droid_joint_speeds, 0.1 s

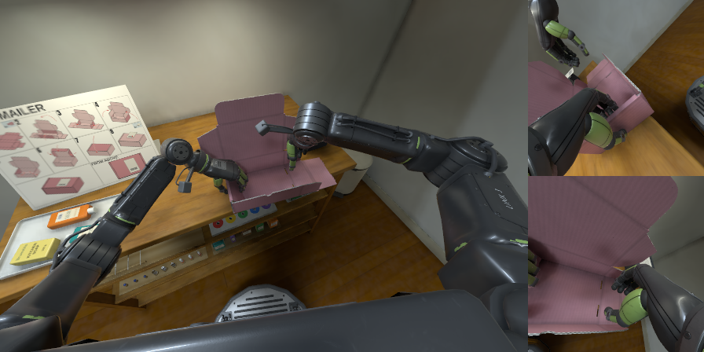R joints 75 41 -76 115 49 -93 79, 486 -144 928, -9 1 -100, 98 -18 -9, 36, tips 16 20 124, 21 71 125, 4 73 125, -12 75 122, -27 77 109. L joints 41 25 -41 93 74 -79 -45, 461 53 837, 1 -7 -100, -5 100 -7, 34, tips 16 -24 124, 20 -74 126, 4 -73 125, -12 -69 121, -28 -72 109. Torso joints 397. Base. Head -7 52. Camera 98 -10 1359, 62 -7 -78, -12 -99 0

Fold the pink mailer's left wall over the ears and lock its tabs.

[0.00, 0.00, 0.00, 0.00, 0.00, 0.00, 0.00, 0.63, -0.007, -0.097, 0.018, 0.000, 0.062, 0.007, 0.000, 0.036, 0.007, 0.000, 0.000, 0.000, 0.000, 0.000, 0.000, -0.02, 0.03, 0.05, -0.02, 0.10, 0.00, -0.15, 0.78, 0.001, -0.022, -0.008, 0.000, 0.017, 0.002, 0.000, 0.026, 0.000, 0.000, 0.016, 0.000, -0.001, 0.016, 0.000, 0.000, 0.000, 0.000, 0.00, 0.00, 0.00]
